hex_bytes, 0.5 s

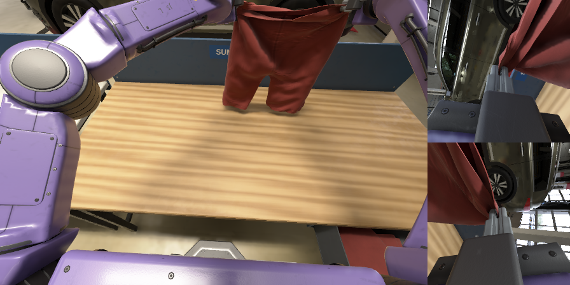R 402 179 632, 7 34 94, 3 -94 33, 4. L 58 178 651, 30 29 91, 16 92 -35, 4. Base. Head 3 54. Camera 1471, 0 81 58, 100 0 0

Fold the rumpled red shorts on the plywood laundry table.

7F03D572591880E80FFC276AC1E70A6E57E77D7F12800800800800800
